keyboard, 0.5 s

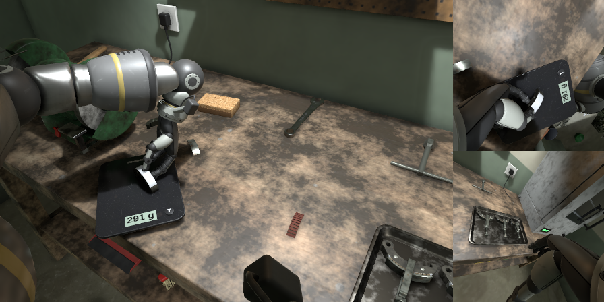R 114 282 36, 0 100 0, 98 0 19, 81, tips 13 -10 103, 18 89 104, 3 90 105, -11 90 102, -24 88 86. L -195 434 494, -74 28 -62, -24 -96 -14, 10, tips 17 -46 98, 18 -69 106, 4 -68 106, -8 -34 55, -18 -33 50. Camera 497, -3 63 78, 100 5 0

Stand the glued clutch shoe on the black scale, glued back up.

L> z21 thumb -4 25 11 index 0 -8 1 middle 0 -9 1
